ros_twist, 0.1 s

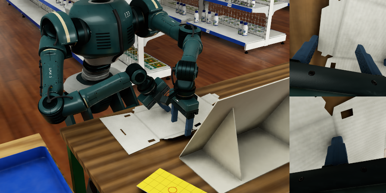R 395 31 15, 12 58 -81, 15 79 59, 0. L 540 -34 32, -10 2 -99, -98 20 10, 76. Base. Camera 1284 -762 665, -71 55 -45, 62 78 -2

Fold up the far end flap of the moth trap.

right_twist: {linear: {x: 0.000, y: 0.000, z: 0.000}, angular: {x: 0.00, y: 0.00, z: 0.00}}
right_gripper: {position: 0.000}
left_twist: {linear: {x: -0.027, y: 0.008, z: 0.036}, angular: {x: 0.04, y: 0.31, z: 0.01}}
left_gripper: {position: 0.075}
cmd_vel: {linear: {x: 0.000, y: 0.000}, angular: {z: 0.00}}
